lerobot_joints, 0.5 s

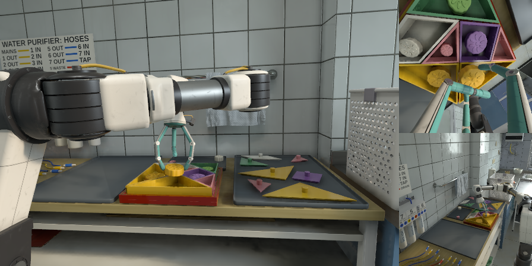R joints 99 57 -92 96 -76 105 24, 450 -266 82, -30 0 -96, -92 -28 28, 80, tips 0 53 155, 36 23 199, -36 24 200. Torso joints 307. Base. Camera -361 -464 324, 98 13 -15, 12 -99 -4
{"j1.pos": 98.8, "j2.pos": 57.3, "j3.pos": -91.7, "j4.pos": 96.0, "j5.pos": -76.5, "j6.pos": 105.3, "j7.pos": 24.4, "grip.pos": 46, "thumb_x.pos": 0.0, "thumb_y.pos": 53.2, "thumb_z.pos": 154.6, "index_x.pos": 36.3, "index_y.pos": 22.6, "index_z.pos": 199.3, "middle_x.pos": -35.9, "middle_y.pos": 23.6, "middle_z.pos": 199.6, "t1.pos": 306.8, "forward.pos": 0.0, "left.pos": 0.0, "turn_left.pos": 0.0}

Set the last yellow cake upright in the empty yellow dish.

{"j1.pos": 97.7, "j2.pos": 60.2, "j3.pos": -93.1, "j4.pos": 99.3, "j5.pos": -73.8, "j6.pos": 106.4, "j7.pos": 42.4, "grip.pos": 37, "thumb_x.pos": 0.0, "thumb_y.pos": 52.9, "thumb_z.pos": 154.8, "index_x.pos": 28.1, "index_y.pos": 21.5, "index_z.pos": 198.4, "middle_x.pos": -27.6, "middle_y.pos": 22.1, "middle_z.pos": 198.6, "t1.pos": 306.8, "forward.pos": 0.0, "left.pos": -0.2, "turn_left.pos": 0.0}
